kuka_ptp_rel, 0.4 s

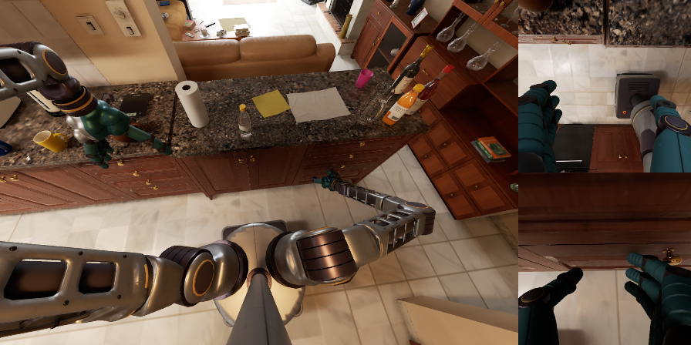R joints 83 85 37 83 -1 -10 -2, 598 -614 392, 61 0 -79, -1 -100 -1, 96, tips 0 -64 232, 37 61 234, 0 61 234, -37 61 234. L joints -13 -2 -27 111 -22 67 84, 476 433 1139, 0 0 -100, 0 -100 0, 202, tips 0 120 232, 37 -117 234, 0 -117 234, -37 -117 234. Torso joints 33. Camera 37 -10 1715, 45 -5 -89, -12 -99 0

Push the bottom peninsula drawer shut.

R: PTP_REL {A1 3.90, A2 -1.85, A3 0.61, A4 4.97, A5 -1.42, A6 -1.16, A7 -0.59}
R: GRIP(125.6)
R: SET_thumb({thumb_x 0.0, thumb_y -13.0, thumb_z 0.0})
R: SET_index({index_x 0.0, index_y 15.0, index_z 0.1})
R: SET_middle({middle_x 0.0, middle_y 13.2, middle_z 0.0})
R: SET_ring({ring_x 0.0, ring_y 13.2, ring_z 0.0})
L: PTP_REL {A1 -0.01, A2 -0.07, A3 0.02, A4 0.05, A5 -0.03, A6 0.01, A7 0.03}
